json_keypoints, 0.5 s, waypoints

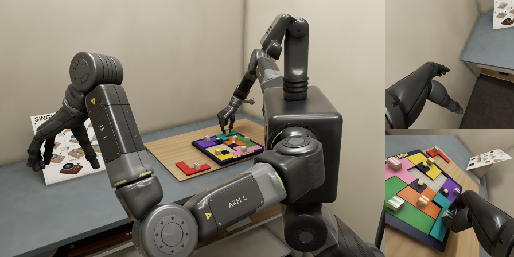R 246 -663 59, 3 2 -100, 74 67 4, 8, tips 17 30 124, 15 62 125, 7 45 63, -10 43 56, -22 42 51. L 514 312 381, 0 0 -100, -100 0 0, 96, tips 15 12 123, 21 -106 124, 4 -106 125, -13 -107 122, -28 -104 102. Base. Camera 145 824 680, 17 -91 -38, -98 -17 -4
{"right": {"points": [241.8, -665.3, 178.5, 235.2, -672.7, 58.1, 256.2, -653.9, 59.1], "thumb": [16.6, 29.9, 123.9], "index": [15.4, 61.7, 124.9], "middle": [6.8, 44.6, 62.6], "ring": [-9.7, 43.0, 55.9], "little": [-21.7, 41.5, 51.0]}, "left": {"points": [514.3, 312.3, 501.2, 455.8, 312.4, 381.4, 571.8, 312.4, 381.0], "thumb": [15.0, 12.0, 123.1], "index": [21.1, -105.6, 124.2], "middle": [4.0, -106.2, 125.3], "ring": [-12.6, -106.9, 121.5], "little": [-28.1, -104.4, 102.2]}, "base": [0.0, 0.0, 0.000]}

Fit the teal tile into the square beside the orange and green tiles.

{"right": {"points": [241.8, -665.2, 173.2, 238.1, -669.7, 52.9, 253.1, -656.4, 53.6], "thumb": [16.6, 43.9, 119.9], "index": [16.9, 49.6, 121.0], "ring": [-9.8, 43.2, 55.7], "little": [-21.4, 41.5, 50.9]}, "left": {"points": [514.5, 312.3, 501.1, 455.9, 312.4, 381.4, 571.9, 312.4, 380.8]}, "base": [-0.1, -0.2, 0.000]}
